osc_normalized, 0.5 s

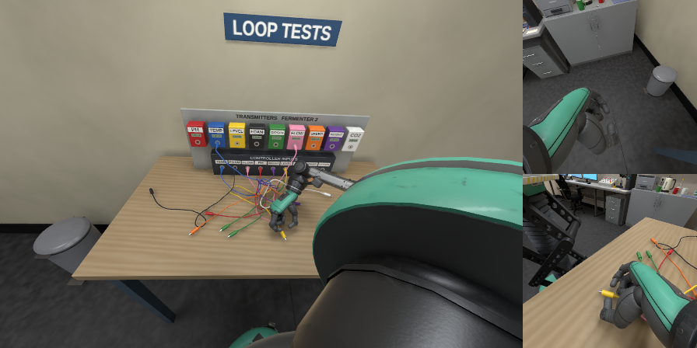R 270 -369 25, -49 20 -85, 38 93 0, 12, tips 17 28 106, 18 66 108, 7 44 74, -10 40 66, -21 39 59. L 459 463 176, 26 -37 -89, -56 -81 18, 10, tips 17 -30 106, 18 -65 108, 6 -43 74, -10 -40 66, -22 -39 59. Base. Head -43 37. Camera 96 -59 560, 54 -54 -64, -68 -73 5

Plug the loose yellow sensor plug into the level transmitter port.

[-0.008, 0.059, -0.118, -0.004, -0.004, 0.060, 0.86, 0.000, 0.017, -0.006, 0.005, -0.015, -0.006, 0.000, 0.000, 0.000, 0.000, 0.000, -0.006, 0.000, 0.000, 0.000, 0.000, 0.000, 0.000, 0.000, 0.000, 0.000, 0.81, 0.000, 0.000, 0.000, 0.000, 0.000, 0.000, 0.000, 0.000, 0.000, 0.000, 0.000, 0.000, 0.000, 0.000, 0.000, 0.000, 0.000, 0.000, 0.000, 0.000]
